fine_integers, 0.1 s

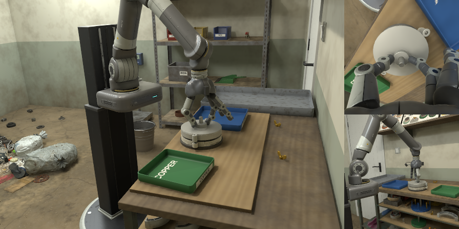R 540 -22 98, 1 2 -100, 46 89 2, 36, tips 0 -31 175, 30 110 169, 0 28 177, -30 112 167. Base. Camera 1228 -912 523, -65 69 -33, 74 67 -5
54016,-2243,9804,7435,30457,347,3561,0,-3111,17515,3034,10967,16852,0,2780,17724,-3034,11184,16737,0,0,0

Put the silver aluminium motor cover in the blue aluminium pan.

54033,-2237,11990,7436,30451,354,2059,0,-274,16420,3034,10188,17338,0,-1384,15811,-3034,10407,17199,10,-1,0
